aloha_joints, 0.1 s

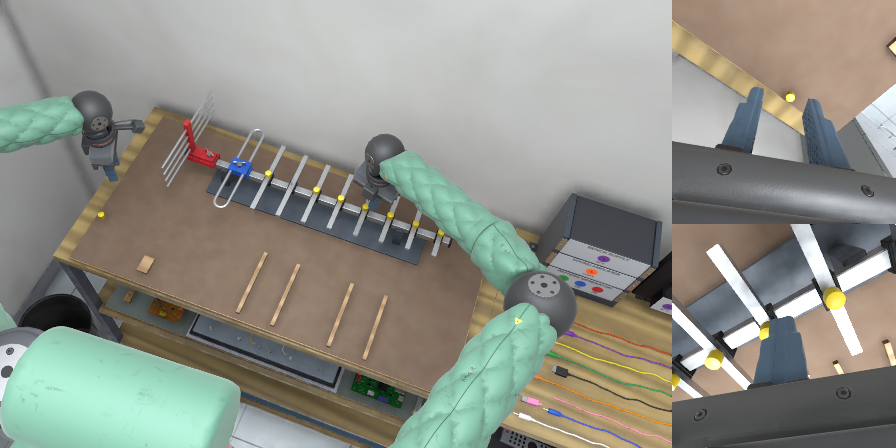R joints 86 15 -106 77 -90 72 -111, 864 60 145, 0 0 -100, -12 -99 0, 0. L joints 96 88 -113 110 84 -74 -31, 588 634 183, -1 -1 -100, -81 -59 1, 36. Torso joints 845. Camera 48 -202 1455, 47 21 -86, 50 -86 7
[1.674, 1.537, -1.979, 1.927, 1.465, -1.284, -0.535, 0.33, 1.506, 0.269, -1.849, 1.351, -1.575, 1.264, -1.933, 0.00, 0.845]

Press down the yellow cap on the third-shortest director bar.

[1.616, 1.582, -1.998, 1.936, 1.423, -1.208, -0.401, 0.33, 1.513, 0.323, -1.848, 1.383, -1.578, 1.261, -1.958, 0.00, 0.846]
